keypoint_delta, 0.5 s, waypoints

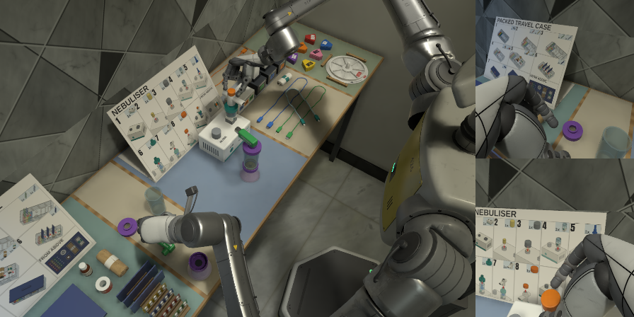R -4 855 916, -36 80 -48, -78 2 62, 23, tips 14 22 134, 16 73 135, 7 49 69, -11 45 62. L -201 904 452, -13 82 55, 98 0 22, 21, tips 14 -25 134, 16 -77 135, 7 -47 80, -11 -44 71. Base. Camera 1915, 2 81 59, 100 -2 0

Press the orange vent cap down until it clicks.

R517479489504500497496500502t500499500i500507500m500498510r500498509 L500500500496500499504500501t500500500i500500500m500500500r500500499 B500500500
